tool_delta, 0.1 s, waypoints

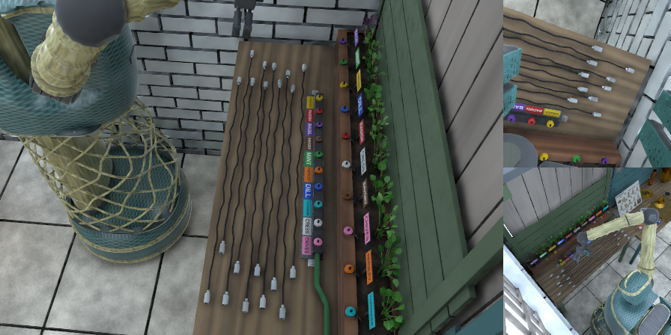R -27 855 1109, -12 96 24, 5 -24 97, 112. Base. Camera 1246, 0 82 57, 100 0 0

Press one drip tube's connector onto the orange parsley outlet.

R508527506485506501500 B499500500
